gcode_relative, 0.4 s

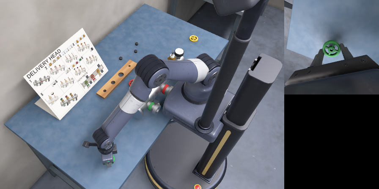R 224 513 851, 0 0 -100, 73 -68 0, 56. Base. Camera -166 812 2026, 33 -48 -81, -81 -59 2

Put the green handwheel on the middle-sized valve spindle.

G91 G1 X11.5 Y-72.8 Z56.9 A0.4 B-0.1 C-1.5 S46.3
